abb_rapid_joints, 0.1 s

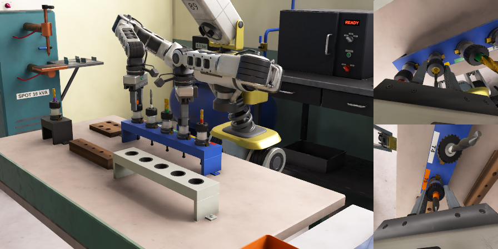R joints 135 48 -123 129 -66 75 127, 324 -177 148, 0 0 -100, 85 53 0, 40. L joints 106 35 -90 126 -74 90 -121, 310 87 148, 0 0 -100, -53 -85 0, 40. Torso joints 347. Base. Camera 1236 1234 561, -61 -74 -28, -77 63 0
T_ROB_R: MoveAbsJ [134.8,48.3,-122.7,129.2,-65.6,75.5,127.2], vmax, fine, tool0;
T_ROB_R: g_MoveTo 40.3;
T_ROB_L: MoveAbsJ [106.0,34.7,-89.6,125.8,-73.9,90.1,-120.8], vmax, fine, tool0;
T_ROB_L: g_MoveTo 40.3;
Set_torso [347.0];
Set_base [0.0,0.0,0.0];

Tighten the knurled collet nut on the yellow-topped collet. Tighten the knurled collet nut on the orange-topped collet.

T_ROB_R: MoveAbsJ [136.4,47.5,-124.9,129.2,-65.0,74.0,145.6], vmax, fine, tool0;
T_ROB_R: g_MoveTo 0.6;
T_ROB_L: MoveAbsJ [104.0,34.7,-87.8,125.8,-74.8,91.5,-139.4], vmax, fine, tool0;
T_ROB_L: g_MoveTo 30.1;
Set_torso [347.9];
Set_base [0.0,-0.1,0.0];
